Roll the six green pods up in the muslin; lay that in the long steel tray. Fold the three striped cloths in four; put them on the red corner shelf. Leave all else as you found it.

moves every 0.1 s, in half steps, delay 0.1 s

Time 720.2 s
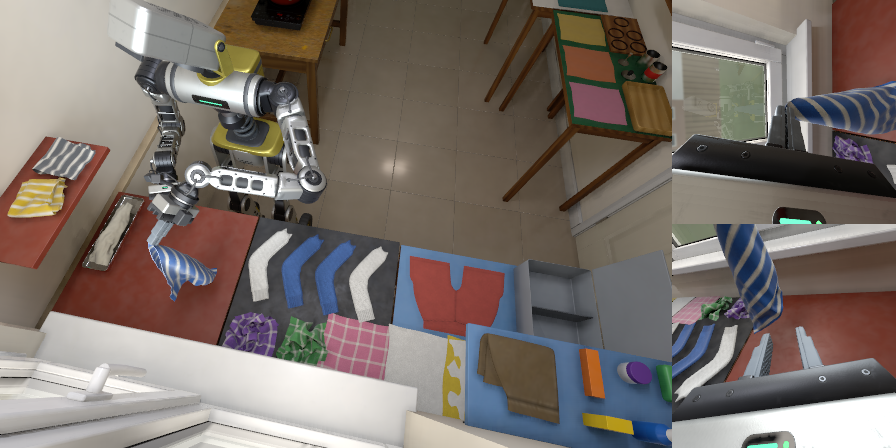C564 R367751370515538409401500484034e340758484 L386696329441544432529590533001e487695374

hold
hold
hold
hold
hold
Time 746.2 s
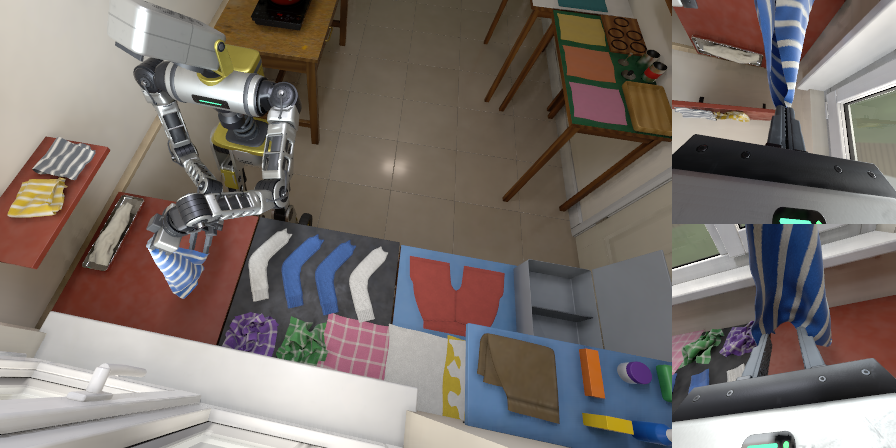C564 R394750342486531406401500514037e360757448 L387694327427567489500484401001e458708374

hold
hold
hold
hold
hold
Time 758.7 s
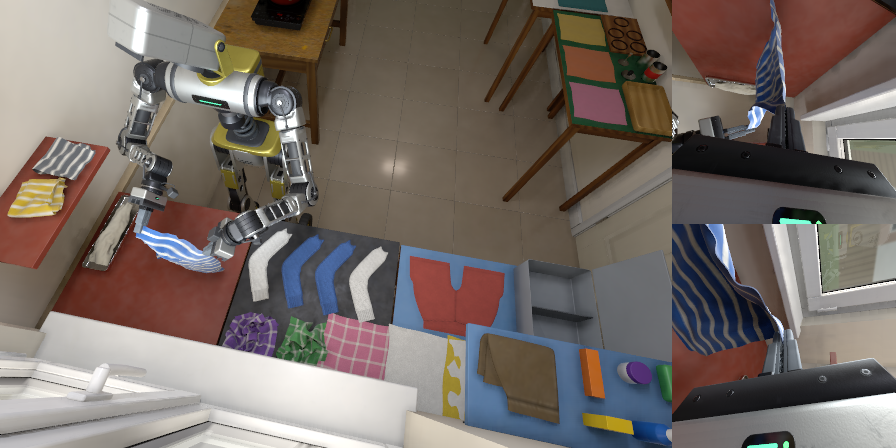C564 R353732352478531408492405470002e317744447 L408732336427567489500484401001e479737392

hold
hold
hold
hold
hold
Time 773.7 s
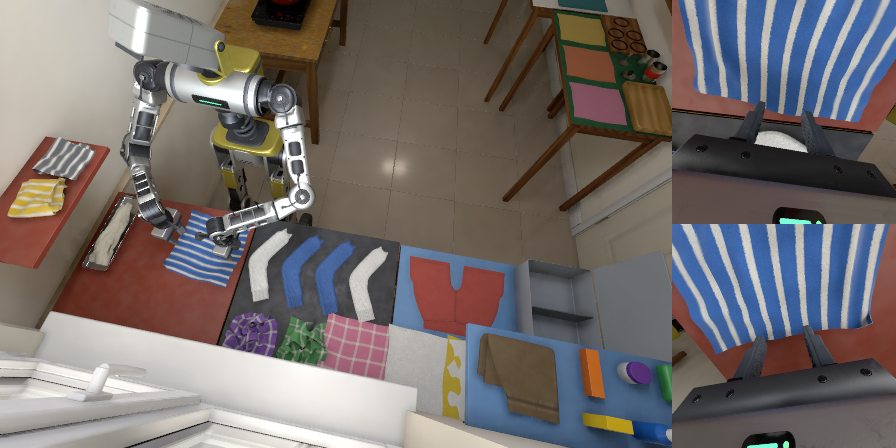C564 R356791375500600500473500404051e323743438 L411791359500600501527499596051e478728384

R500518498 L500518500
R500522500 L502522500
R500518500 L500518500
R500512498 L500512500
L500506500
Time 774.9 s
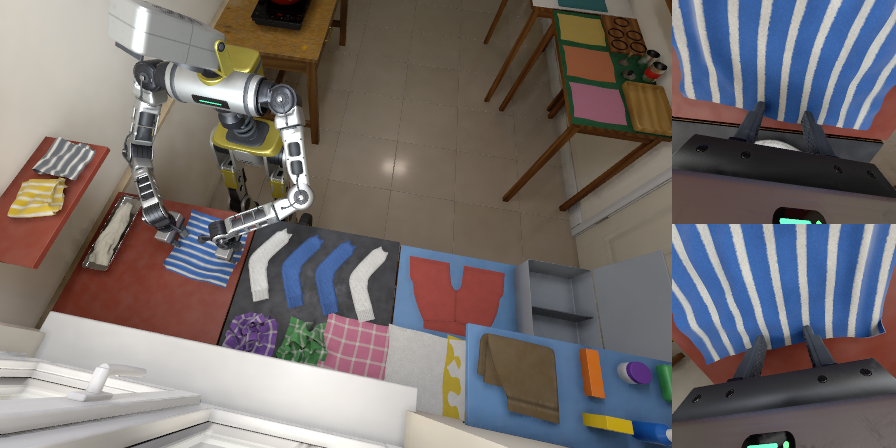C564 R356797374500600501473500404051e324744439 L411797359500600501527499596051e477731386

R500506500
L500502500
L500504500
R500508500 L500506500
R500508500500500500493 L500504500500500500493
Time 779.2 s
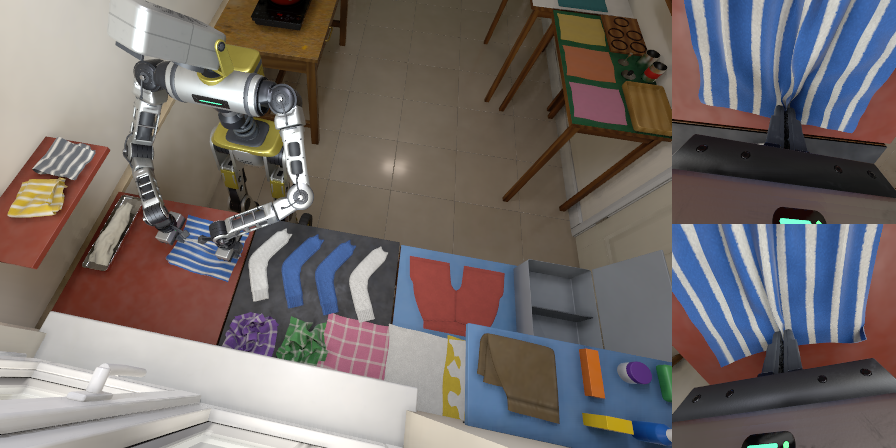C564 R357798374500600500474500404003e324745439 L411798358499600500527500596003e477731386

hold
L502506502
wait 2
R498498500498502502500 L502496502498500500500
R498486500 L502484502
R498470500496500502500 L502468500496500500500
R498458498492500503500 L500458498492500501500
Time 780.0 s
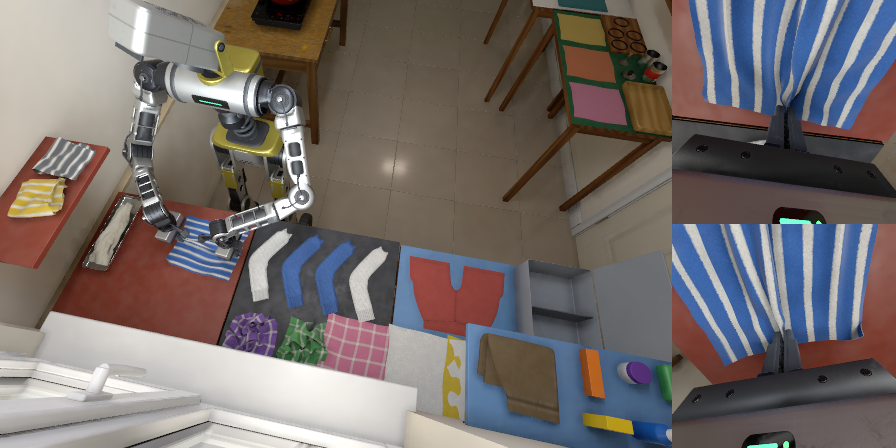C564 R356796374500600499473499404003e324745439 L411796359499600499527501596003e478731386

R498456494488500503500 L500456496488500501500
R497456492484500505500 L500456494484500503500
R497456490479500508500 L499456490478500506500
R497456488475500508500 L497456486473500508500
R495456484473500508500 L495456484471500508500
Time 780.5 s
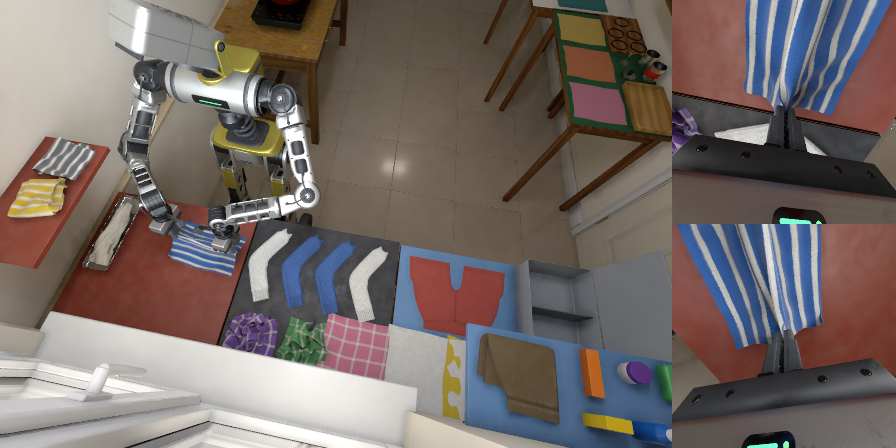C564 R356783372495598483474482405003e320743441 L411783357496598483527518595003e483727385

R495456480471500508500 L495456480471500508500
R494460474469500508500 L494460474471500508500
R492466469469500508500 L492464469471500508500
R489470463469500508500 L489468463469500508500
R487472459471500508500 L487472457469500508500
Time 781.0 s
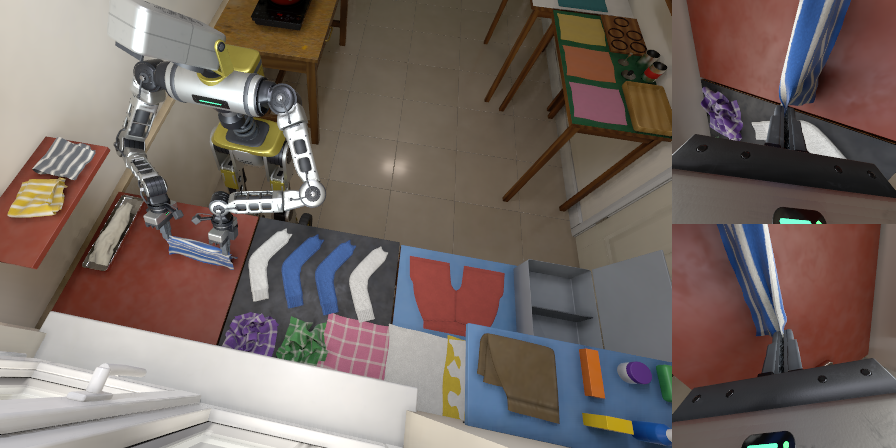C564 R354772365487589456476454415003e317742444 L409772350488589456524546586003e487725385

R487474457471500508500 L487474457469500508500
R489476457471500508500 L489476459471500508500
R492482467477500508500 L492482467476500506500
R494486478482500505500 L494488476484500505500
R497492488 L497492488492500503500
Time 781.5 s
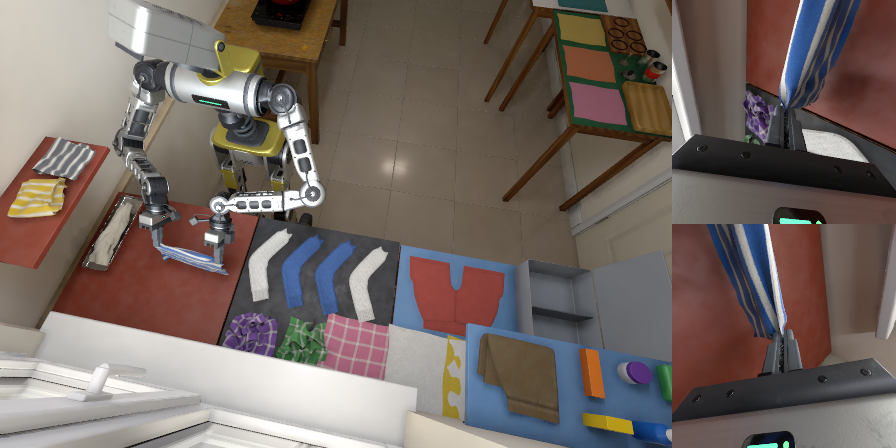C564 R351766355481574435480433429003e316741444 L406766339482574435520568571003e487725385

hold
R500500500 L500500500
hold
hold
hold
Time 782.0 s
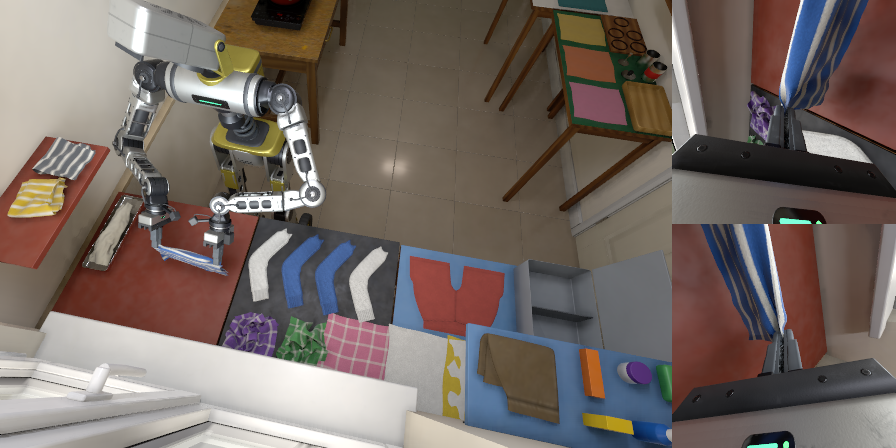C564 R351765354481572433480431431003e315741444 L406765338482572433520569570003e487725385

hold
hold
hold
hold
hold
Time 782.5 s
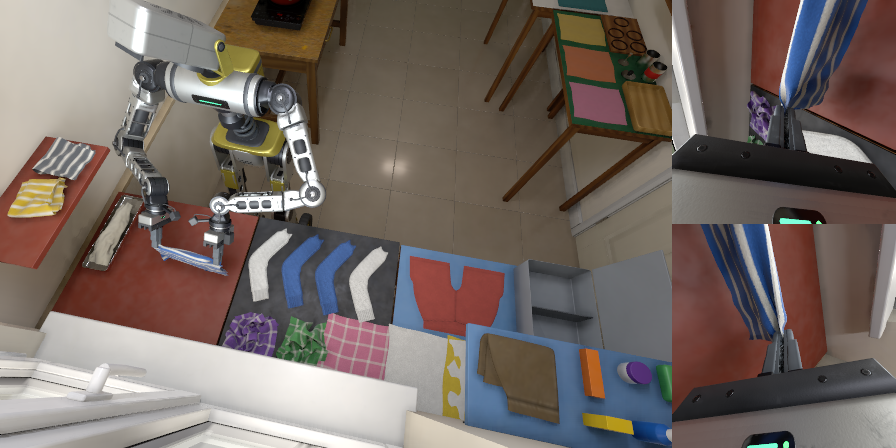C564 R351765354481572433480431430003e315741444 L406765339482572433520569570003e487725385

hold
hold
R497504490496500500500 L497504490496500502500
R495510482494500502500 L495512482494500502500
R495520484494500502500 L495522484492502503500
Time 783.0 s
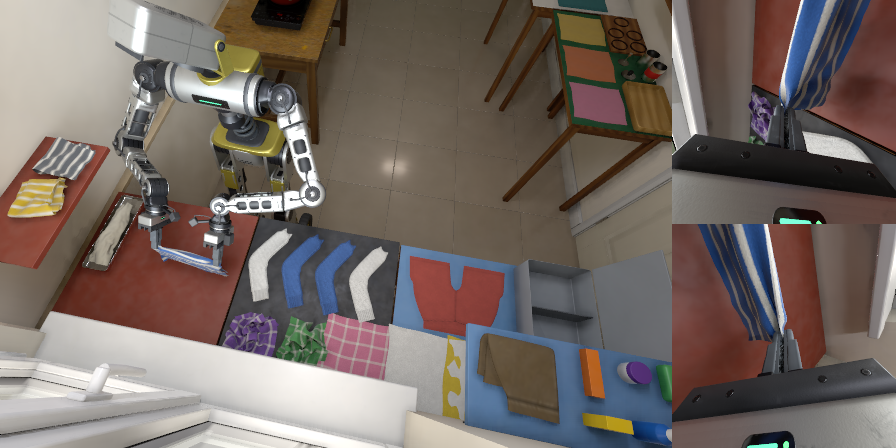C564 R350766353481571432481430432003e316741444 L405766337481571432519570569003e487725385

R497526492492500503500 L497528492492502503500
R503528510 L503528510
R508524525 L506524528
R511520535 L511520535
R511516537 L511518537e513508511
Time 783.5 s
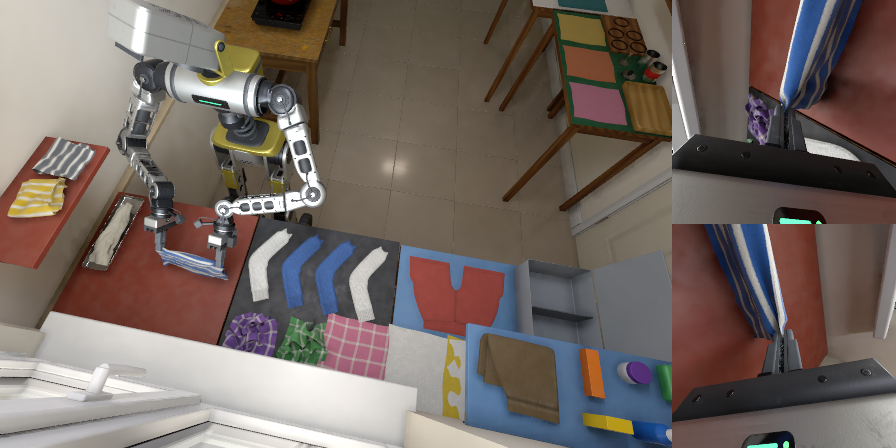C564 R351773355480568430482427434003e316743448 L406773339480568430519573566003e488729387

R509516537 L511518537e511506509
R509518537 L511518537
R511520537 L511518537
R511520537 L511518535
R509520535 L511520535
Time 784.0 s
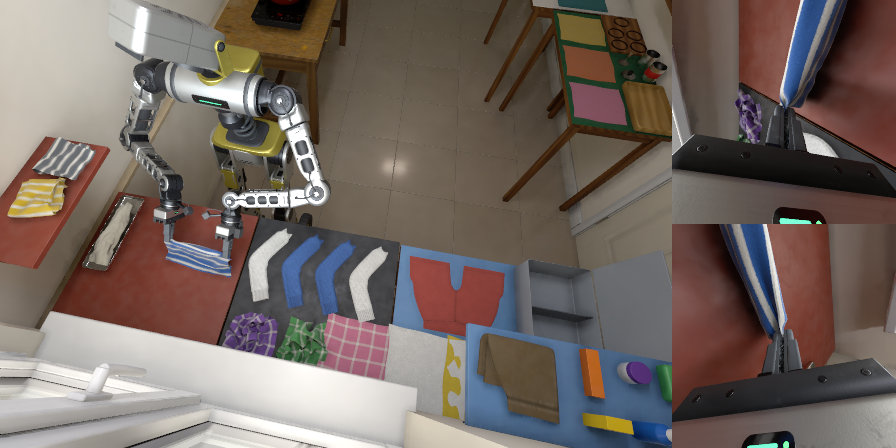C564 R354778365480568430482427434003e316746455 L409777350480568430519573565003e491732391

R509518535 L509518537
R511518537498500500500 L509520537498498500500
R511520537 L511520535
R511520535 L511520535
R511520535 L511520535
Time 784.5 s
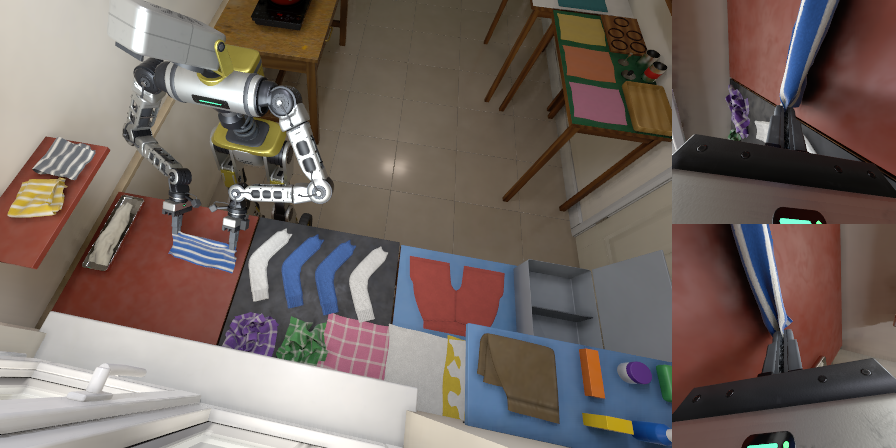C564 R357783375480568429482426435003e315747463 L412783360480568429518574565003e493736396

R511520535498500500500 L511518535498502500500
R509518535 L511518537
R509518535 L511520537
R511522535 L509522535e505510514
R511522535 L509522535e503508512
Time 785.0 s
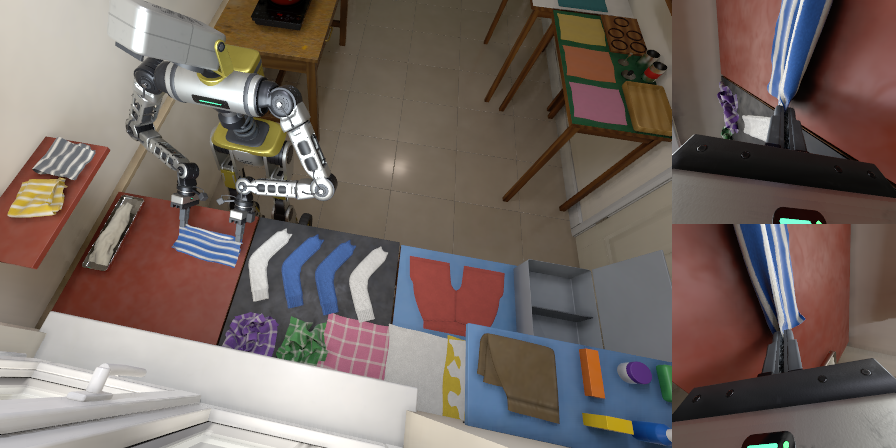C564 R359788385480567428482426436003e316748471 L414788370480567429519574564003e496739401

R509520535 L509520535
R509522535 L511520535
R511522535 L510520533
R508516527 L508518527
R505510518 L505512518
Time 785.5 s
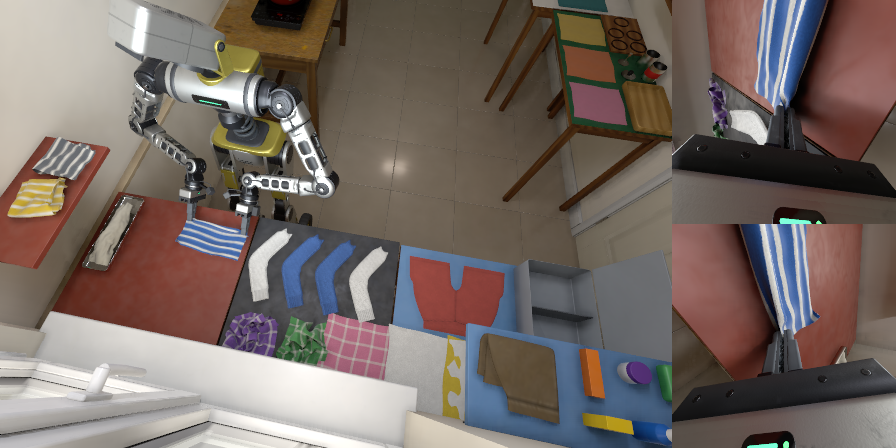C564 R362794395480567429482426436003e317748478 L417794380480567429519574564003e497741405

R503506508 L503506510
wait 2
R500500500
R500500500500500502500
R500498498499494508500
R500496496499490514500
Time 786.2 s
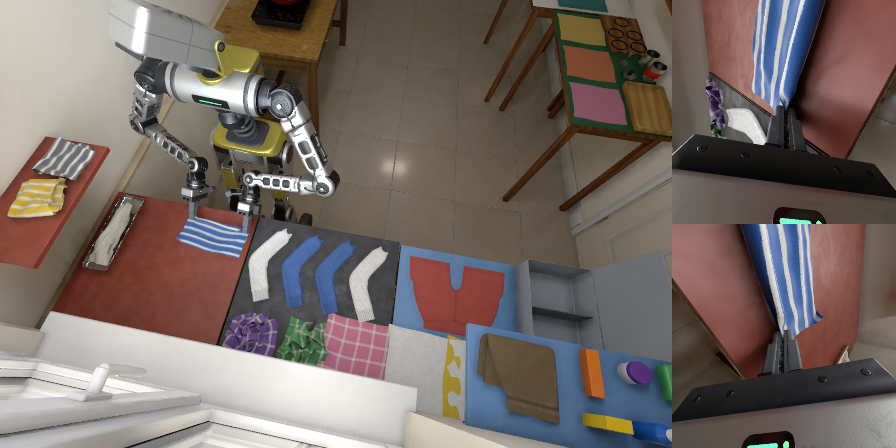C564 R363795397480567429482426435003e317748480 L418795382480567429519574564003e498742407

R498492494500486522500
R497490492500482528500
R497490492500480532500
R499492492500480532500
R501490492502480532500
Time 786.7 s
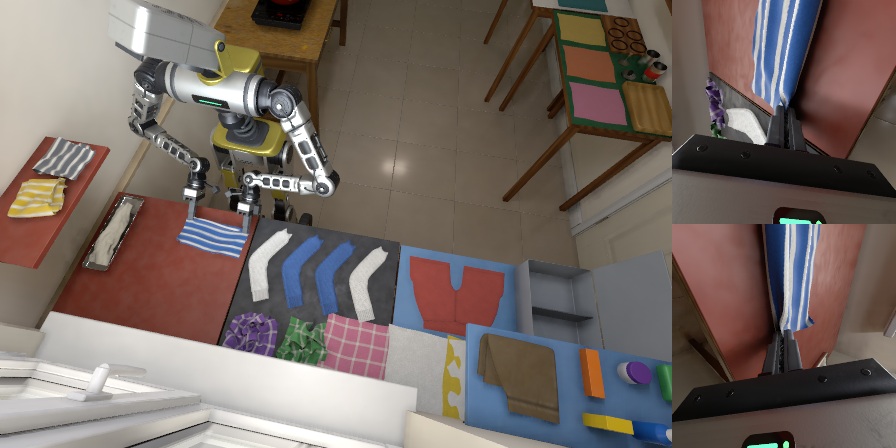C564 R362793395476562425508425435003e316748477 L418795381480567429519574564003e498742407

R501490492502480532500
R501490490502482530500
R501492490504482532500e498500476
R503492492504482532500e498500476
R503492492504482532500 L500500500500500502510
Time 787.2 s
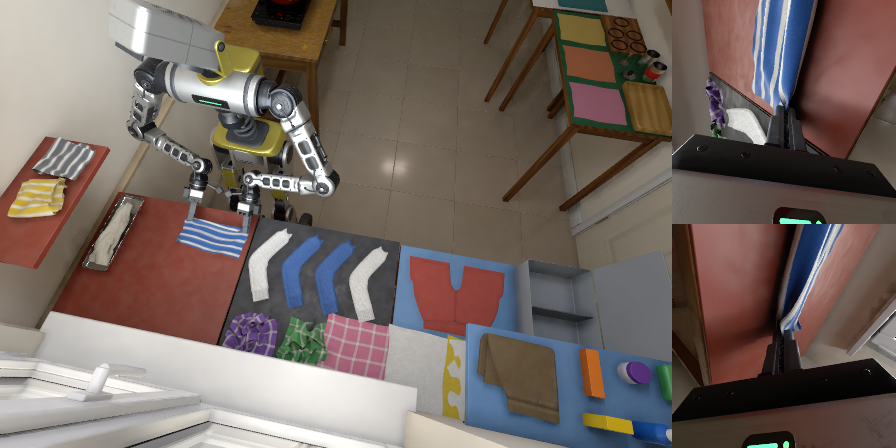C564 R363790393473556422542434438003e316748472 L418795381480567429519574564003e498742407

R503494492506484532500 L500498500500500502505
R503494492508484531500 L500496502
R505494490508482531500 L500492504500500500509
R505496492508482531500 L503488508500500498518
R507496491508484531500 L509476517
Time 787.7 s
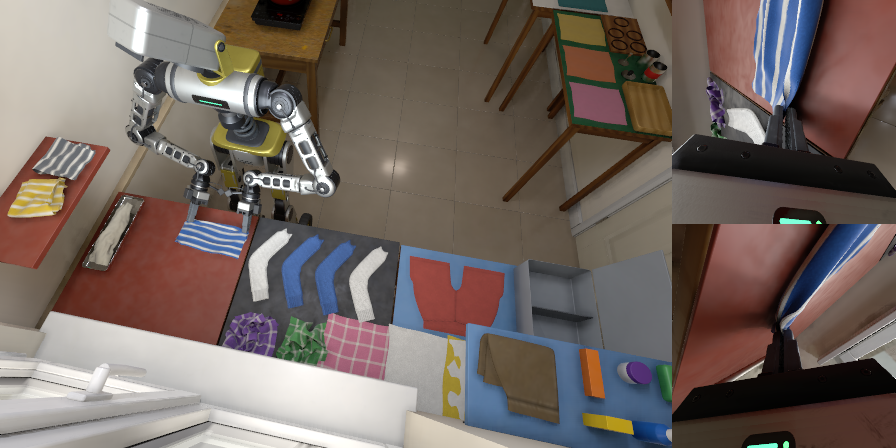C564 R364789390469552420570455444003e317749466 L418794382479567429518574564008e498742407

R507498491510484531500 L516468523502500498505
R507498489510484531500 L531472510507506489500
R507498489512484531500 L545480491514510479505
R509498491512484529500 L553482480520512474500e538448471
R509500491512484529500 L555484478520514474505e538442471
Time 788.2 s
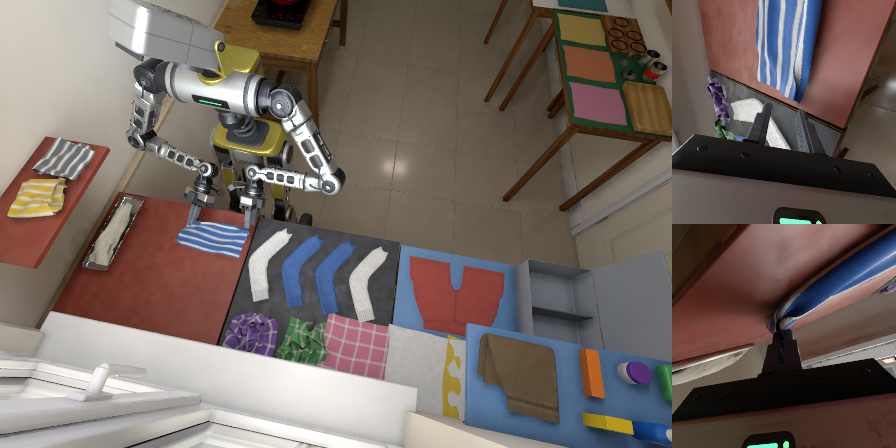C564 R366788388466550420587484454003e319749461 L425787384483573433527568568034e504737406

R507500491514484529500 L557484478520514474500
R509498491514484529500 L555484478520514474500
R511500491514484529500 L540484477514518479500
R509500491514484531500 L528482478511526485504
R509500491514484529500 L518482479509530489500
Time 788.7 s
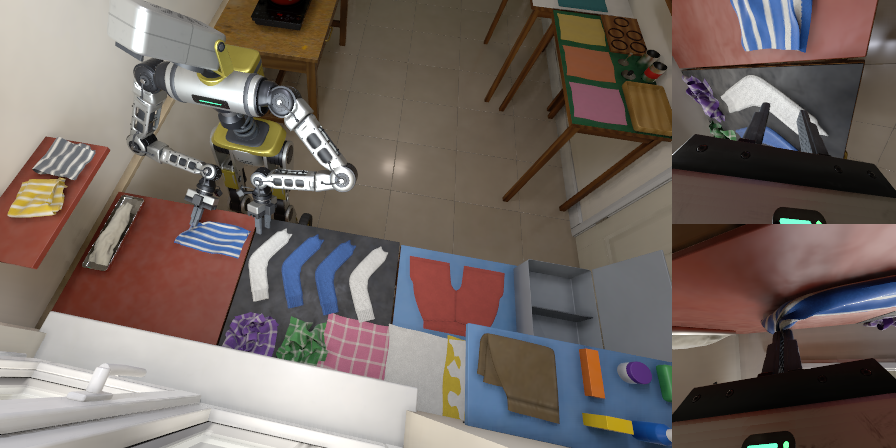C564 R368788385464550421593516468003e321749454 L439783378493586450551547572039e513723400

R511500491514482529500 L512482477507532491500
R511500491514482529500 L510484477505532492500
R513498491514484529500e510494469 L510484479505534492504
R512498493514484529500 L512482479507534491500
R512500493514482529500 L512482477507534491500
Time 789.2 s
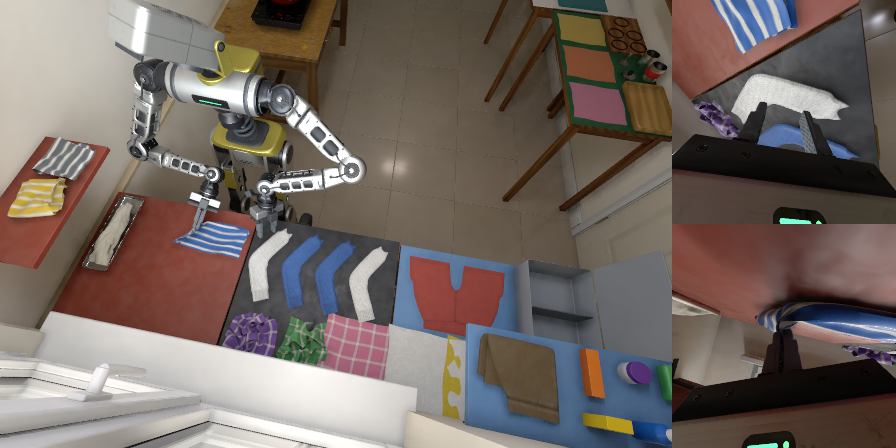C564 R371788383463550422588545487003e324748447 L443778372487590459575536555047e520711400

R514500493514482529500 L510482477505534492500
R514500493514484529500 L510482479505532492503
R513500491514484529500 L512484479507532491500
R514500493514482529500 L512484479507534491500
R516498493514482527500 L512482479505534492500
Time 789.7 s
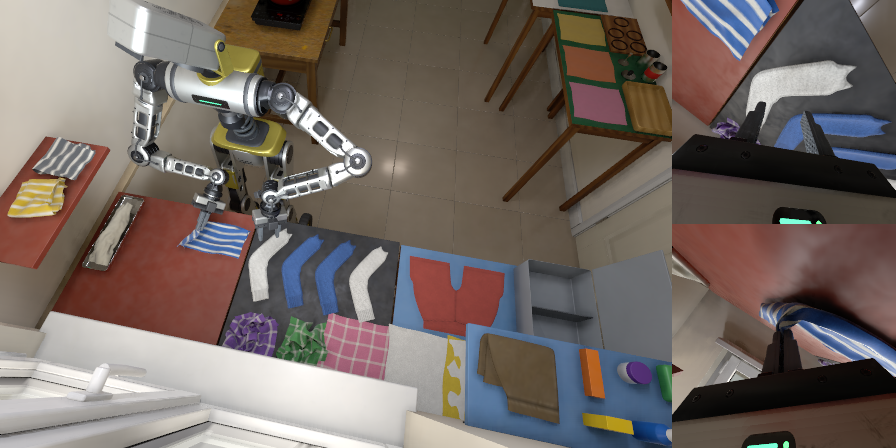C564 R375788381461550423572569508003e327747440 L446773366483594470592526530050e523704400

R514500493516482529500 L513482481505534492504
R514500493516482529500 L512482479507534491500
R516500493514482527500 L514482479507534491500
R516498493514482527500 L512484479507534491500
R516500495516482529500 L514484479507534491504
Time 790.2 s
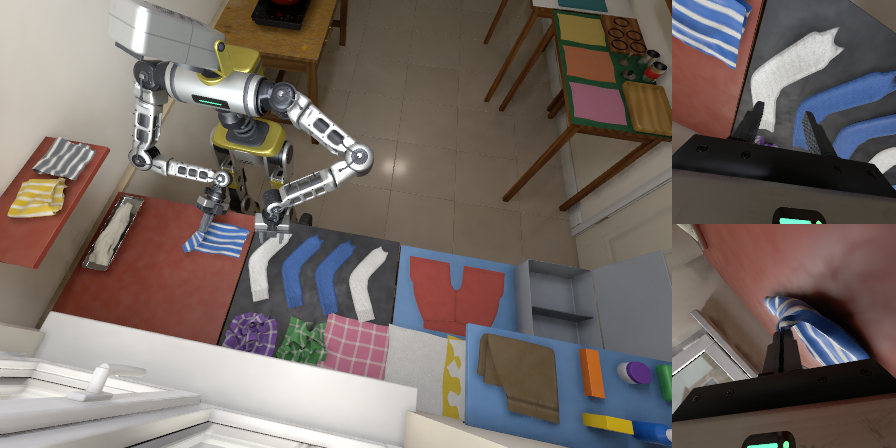C564 R379787379461550423548583529003e331745434 L449768360483597482598518500054e523699399

R516500493514484527500 L512482479505534492500
R521500492512484523500 L514482479505534492500
R535498489507490514500 L514482479507534491500
R551498486502496504500 L515484481507532491500
R557498486500496500500 L511486483504524494500
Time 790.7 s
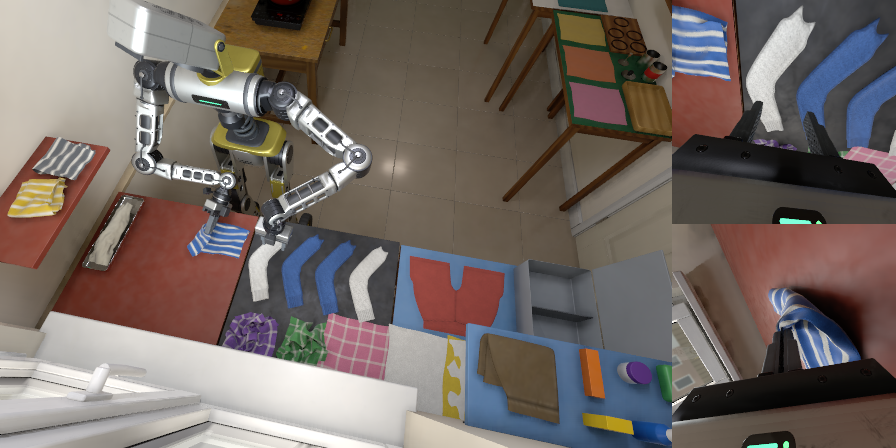C564 R385787377461550423523587544003e337743428 L453763355486599494595511469058e521697396

R557498490500494500500 L507490489502516496503
R560498494500492500500 L504494496502510498500e493492492
R560498498502488500500
R560500502502484500500
R556498504500484500500
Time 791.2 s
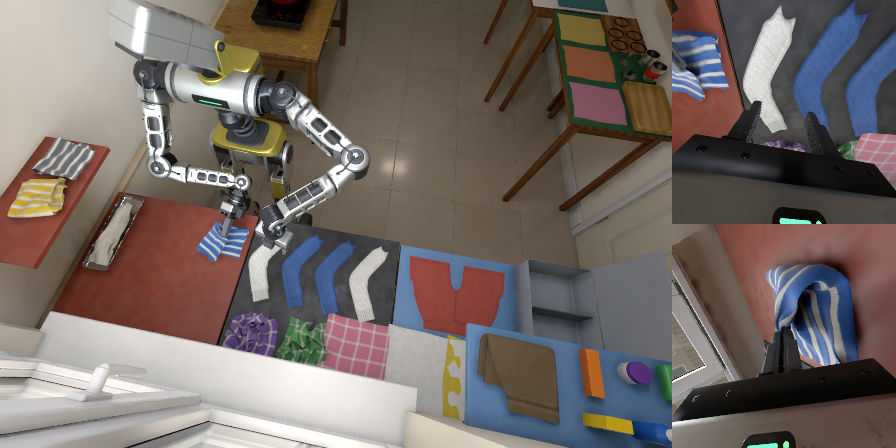C564 R402787374466550421520586546003e350744425 L455761352489599498589509456061e520695394

R534498503
R512500503500496500500
hold
hold
hold
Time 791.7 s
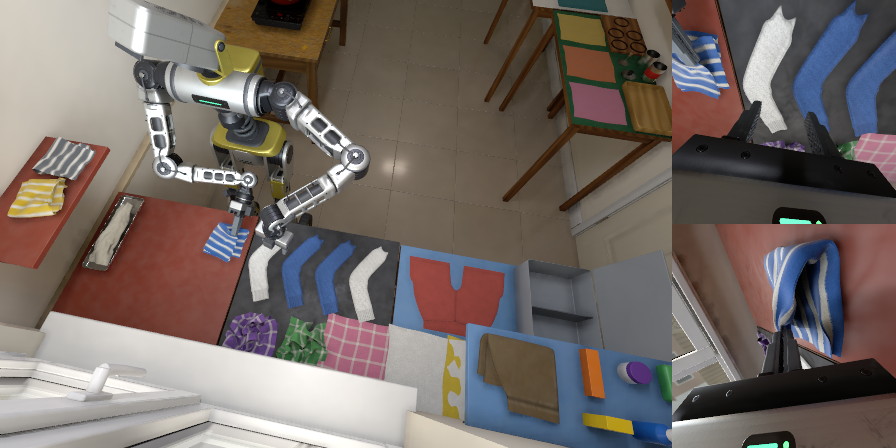C564 R410786375472550418516586548003e354744425 L455761352489599498590509456061e520696394

R504502502500494500500
R511504507502488500500
R517506513504482500500
R521508514506478498500e485490487
R521512514510478497500e488480477
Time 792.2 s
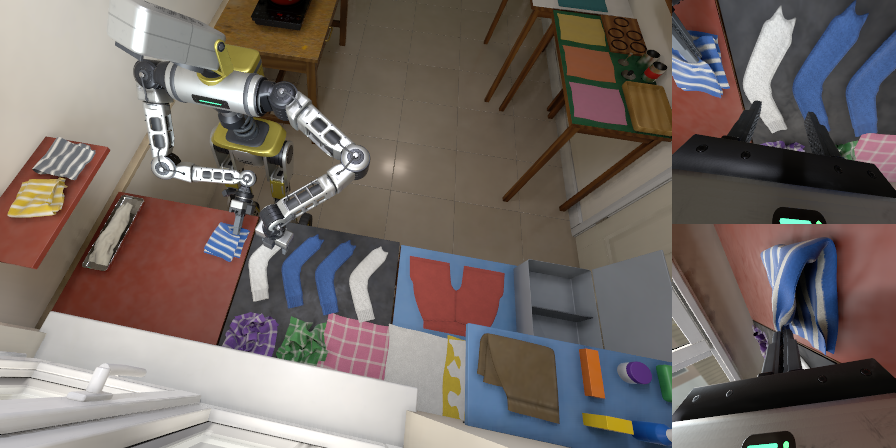C564 R412787376479552417512586550003e353744424 L455761352489599498590509456061e520696394

R519514515514482497500e492476475 L500500498
R517518515516484499500e496476476
R515520515518486499500e498476476
R511518511518490499500e497480480
R507512508514494499500e497484486
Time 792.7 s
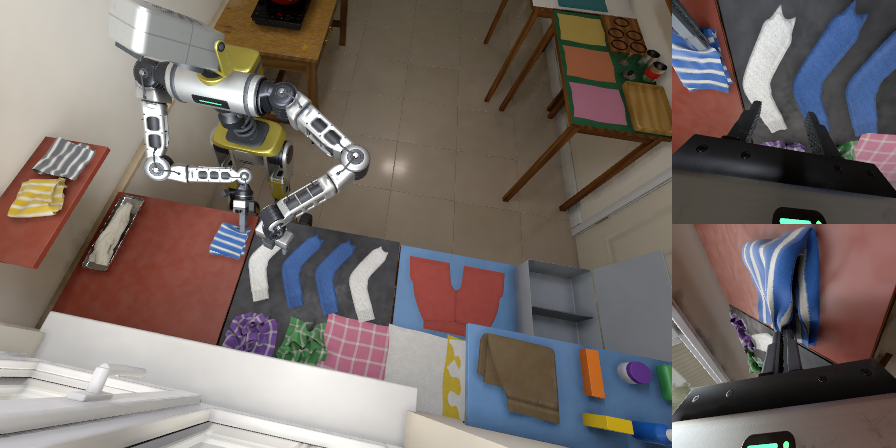C564 R417792381494562422505578562003e351738418 L455761352489599498590509456061e520696394

R502506504e499490492
R500502502
R500500500502500500500
R500500500
hold
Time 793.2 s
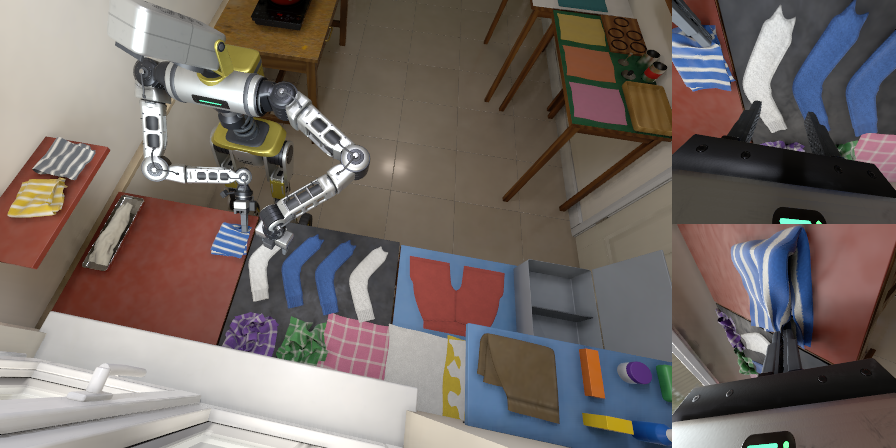C564 R418793382497567426503574567003e351736416 L455761352489599498590509456061e520696394

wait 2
R500498500500500500510
R500496502500500500511e503490490
R500492504e505484486
R501486508500500500507e503486488
R497474516500502498500e497490492
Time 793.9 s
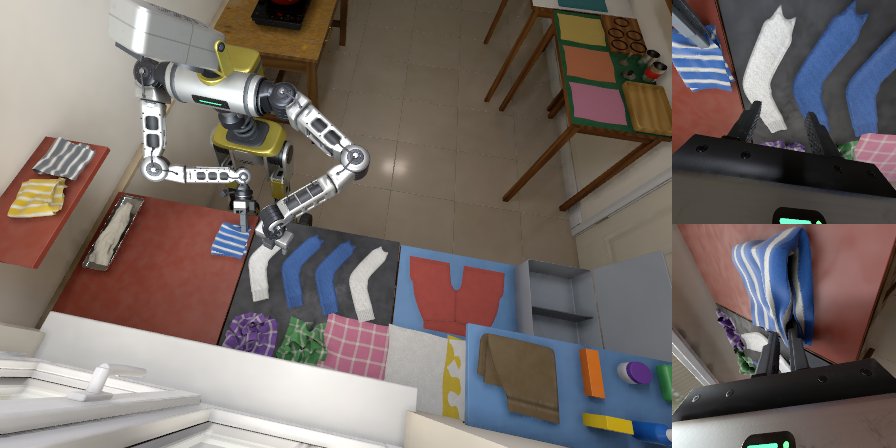C564 R418792382497567426503574567014e351734414 L455761352489599498590509456061e520696394

R496466524500506494500
R491468515501516486500
R486478503502524478504
R484484499502526474500
R484484499502524474500
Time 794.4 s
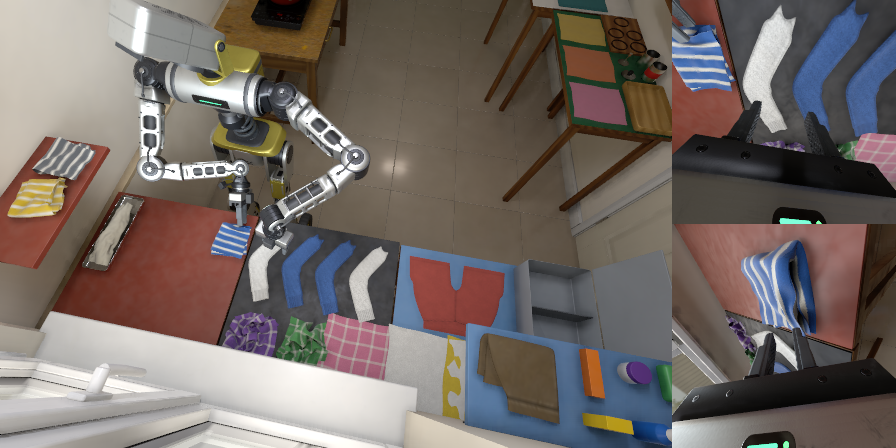C564 R416785386496568427519572567025e348733414 L455761352489599498590509456061e520696394

R484484497504524476500
R484484495504526476504
R484484497502526474500
R482486497500526474500
R482490497498526476500
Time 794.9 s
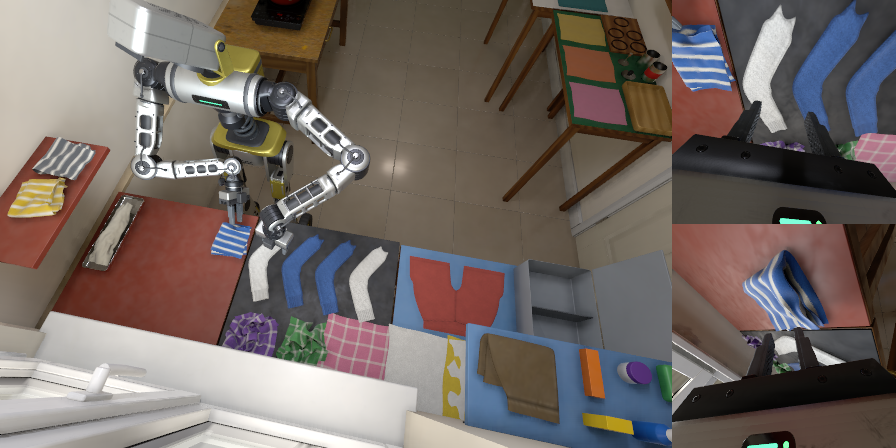C564 R411780385496572430551561560029e341736418 L455761352489599498590509456061e520696394

R484494499498528478500
R484496497496528478500
R484496497496528476503
R482496497496526476500
R482496499496526476500
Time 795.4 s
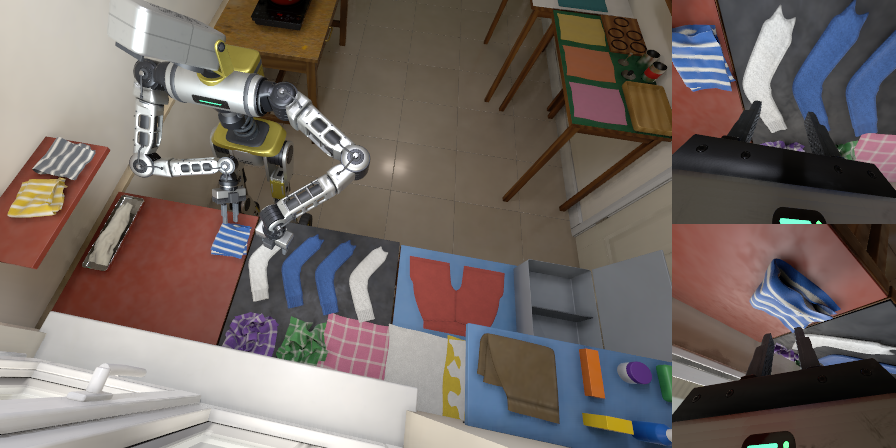C564 R406778384494571430578547542032e337740423 L455761352489599498590509456061e520696394

R482496499496528478500
R482496497498528478500
R484496497496526476500
R484496499496528476503
R482496499496528478500
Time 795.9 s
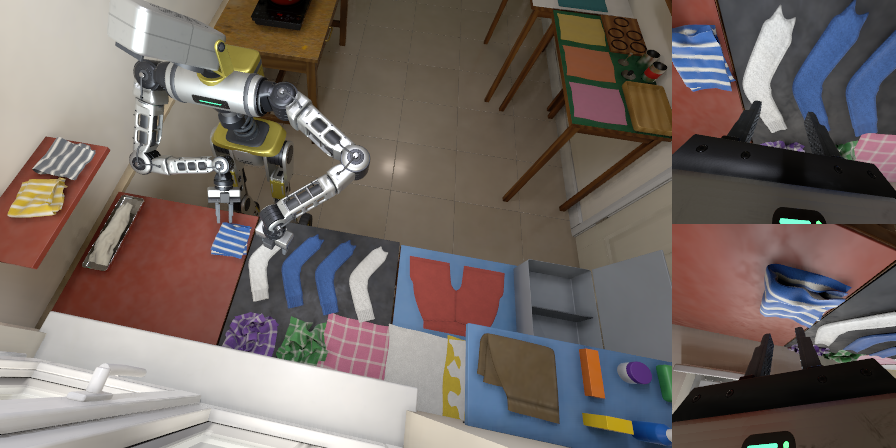C564 R401777384492571430594528518032e334743429 L455761352489599498590509456061e520696394

R482496497496528478500
R482496497498526476500
R482496497496526476500
R484498499496528476500
R484498499496528478500
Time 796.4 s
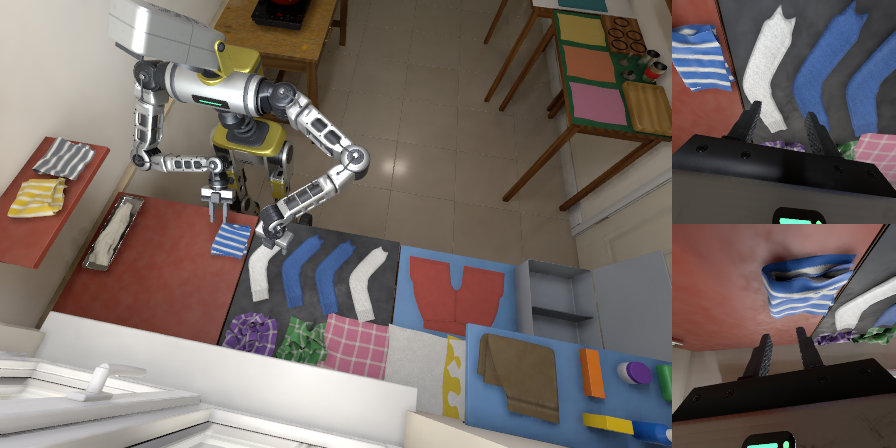C564 R396776383490571431599506492035e332746435 L455761352489599498590509456061e520696394

R482496499496528478500
R482496499496526478500
R488498501499514486500
R496500500500504496500
hold
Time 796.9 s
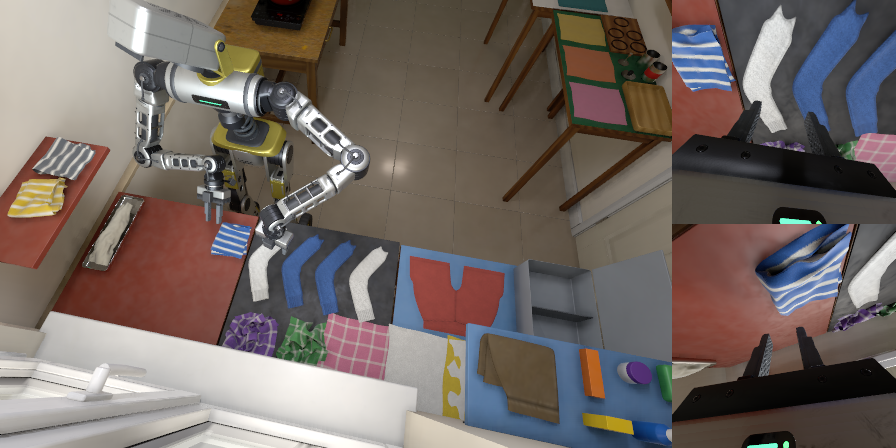C564 R392775383488572432594487469035e330749441 L455761352489599498590509456061e520696394

hold
R492500501498506496500 L488506503500504498500
R484498501497512488503 L474512506502510498503
R474498500495518482500 L461518509502516498500
R468498502493522480500 L453520512502518496504
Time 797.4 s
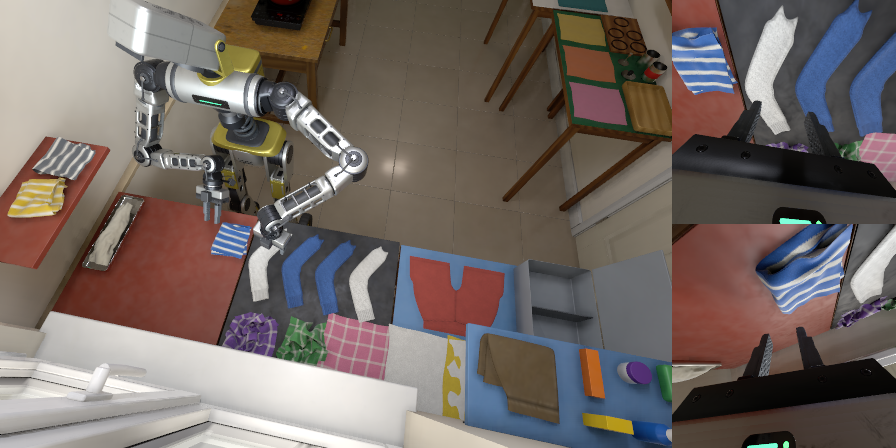C564 R390775383487571431592483465038e329749442 L452762353490600499588508453062e518697392

R466498503492524479500 L449522512504520496500
R466498503492524479500 L449522512504520498500
R466498501492524479500 L449524512504520498500
R466498501492524479500 L451524512504520496504
R466498503492524479500 L451526514504520496500e452510473
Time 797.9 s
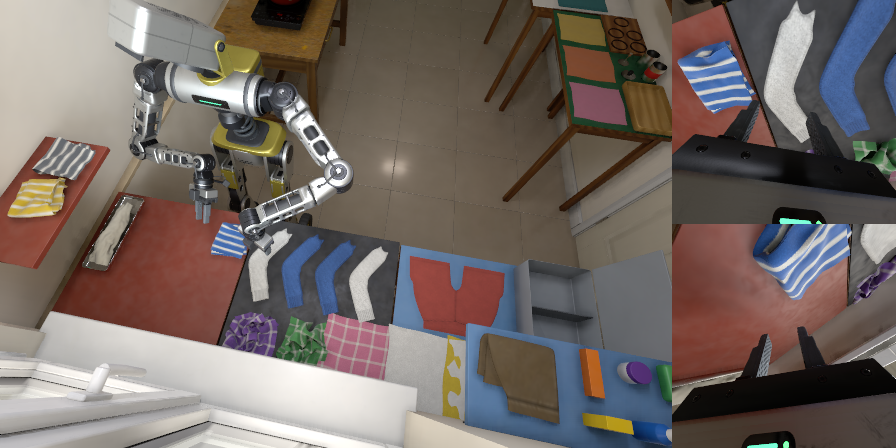C564 R381775384486569429576462448038e323749451 L439768356493600504578508438066e507701384

R466498503492524479500 L453528514502520498500
R466498503494524478500 L455530511500518500500
R466498503494524478503 L457536513500516500500
R466498503492524479500 L459538511500514502500
R466498503493522480500 L459540513500514502504
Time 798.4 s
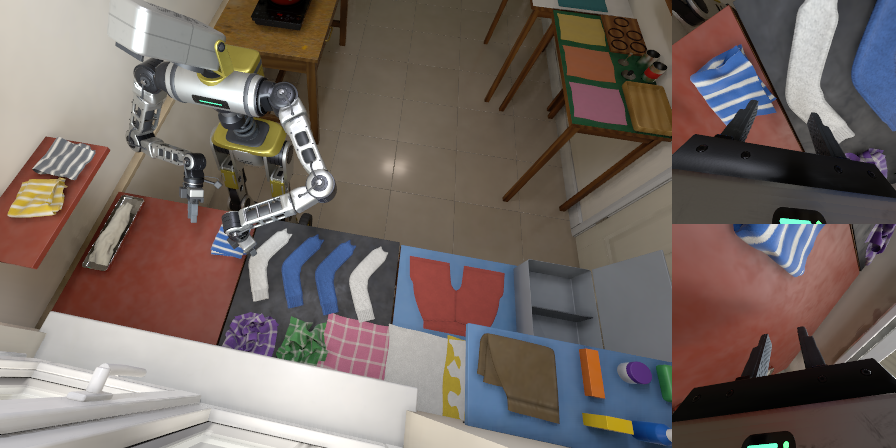C564 R372774384484568428552444435039e319749459 L426777359497600506566507425070e494706378

R474498502495518484500 L461540513498516502500
R482498499495514488500 L463538513498516502500
L471530510498510500500
R498500500 L480522507500508500500
L490510503
